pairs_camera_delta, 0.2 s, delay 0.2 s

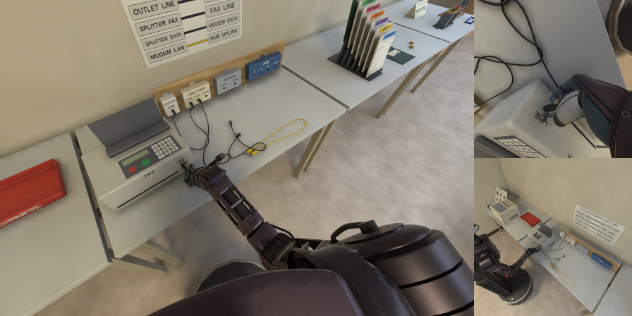R -186 31 700, -75 -47 46, 6 64 77, 15, tips 12 20 105, 13 58 105, 5 37 65, -8 34 56, -18 33 50. Base. Head -19 55. Camera 656, 0 -57 -82

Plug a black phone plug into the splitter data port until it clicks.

position x=+52 y=+10 z=-12 rotation rx=+1.4 ry=+3.2 rz=-3.9 thumb thumb_x=+0 thumb_y=+0 thumb_z=+0 index index_x=+0 index_y=+0 index_z=+0 middle middle_x=+0 middle_y=+0 middle_z=-1 ring ring_x=+0 ring_y=+0 ring_z=+0 little little_x=+0 little_y=+0 little_z=+0 | base forward=+0 left=+0 turn_left=+0.0
